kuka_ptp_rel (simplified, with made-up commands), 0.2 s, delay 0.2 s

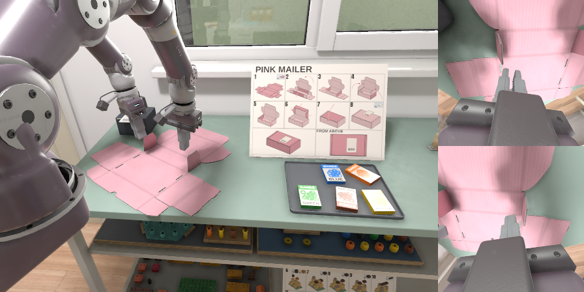R joints -12 59 13 74 13 30 -1, 539 -61 86, 4 12 -99, 5 -99 -12, 0. L joints -6 56 18 72 15 33 -28, 533 108 88, 0 -14 -99, -37 -92 13, 11. Torso joints 736. Base. Camera -47 -510 524, 74 42 -52, 47 -88 -4

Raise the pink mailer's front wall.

R: PTP_REL {A1 -0.60, A2 0.38, A3 -0.25, A4 -0.77, A5 -2.69, A6 0.90, A7 -4.92}
R: GRIP(15.0)
L: PTP_REL {A1 -0.17, A2 -4.78, A3 3.56, A4 6.14, A5 -1.44, A6 -4.76, A7 -7.09}
L: GRIP(16.5)
